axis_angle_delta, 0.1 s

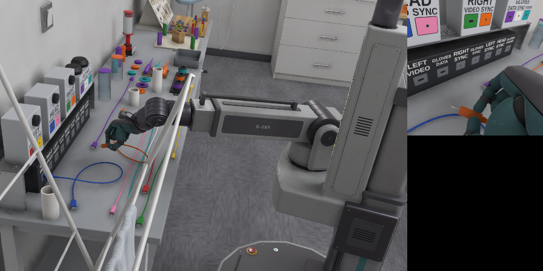R 668 250 90, 36 35 -87, 71 -71 1, 0, tips 18 37 104, 19 56 104, 7 33 70, -8 28 64, -17 31 56. Base. Camera 61 1417 874, 22 -85 -48, -95 -30 10

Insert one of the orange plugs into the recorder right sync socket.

position: 2.5 -2.6 -0.4; rotation: -0.01 0.05 -1.00 9.5; thumb: 0.3 2.0 -1.5; index: 0.5 -1.9 -1.5; middle: 0.0 0.0 0.0; ring: 0.0 0.0 -0.1; little: 0.0 0.0 0.0
base: 0.0 0.0 0.0
